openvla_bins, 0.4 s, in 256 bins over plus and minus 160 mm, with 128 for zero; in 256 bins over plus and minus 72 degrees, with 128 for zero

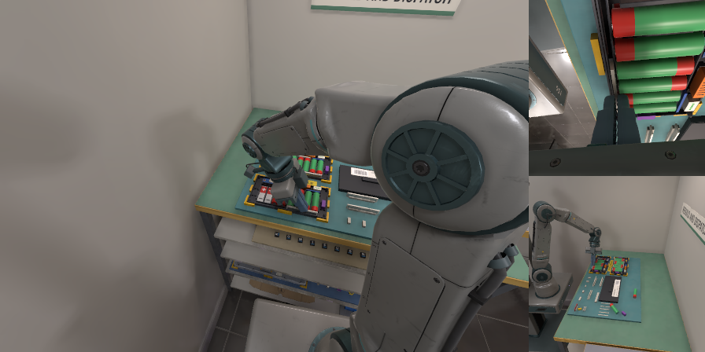R 102 80 584, 48 71 52, 26 -68 68, 2. Base. Camera 516, 0 -70 -72

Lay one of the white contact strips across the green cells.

128 128 128 128 128 128 39 128 128 128
